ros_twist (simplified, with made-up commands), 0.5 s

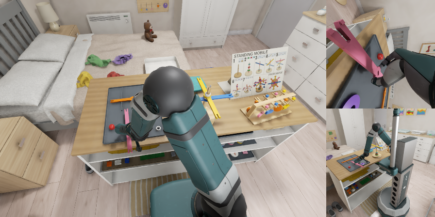R 469 323 832, 60 -11 -80, 21 98 2, 22, tips 15 20 125, 15 70 126, 6 44 65. Base. Head -6 50. Camera 16 166 1525, 64 -6 -77, -10 -100 0

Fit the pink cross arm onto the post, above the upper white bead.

twist: {linear: {x: 0.037, y: -0.181, z: 0.127}, angular: {x: -0.01, y: -0.02, z: -0.33}}
gripper: {position: 0.007}
thumb: {thumb_x: 0.000, thumb_y: 0.000, thumb_z: 0.000}
index: {index_x: 0.000, index_y: 0.000, index_z: 0.000}
middle: {middle_x: 0.000, middle_y: 0.000, middle_z: 0.000}
cmd_vel: {linear: {x: 0.000, y: 0.000}, angular: {z: 0.000}}
head: {pan: 0.00, tilt: 0.00}
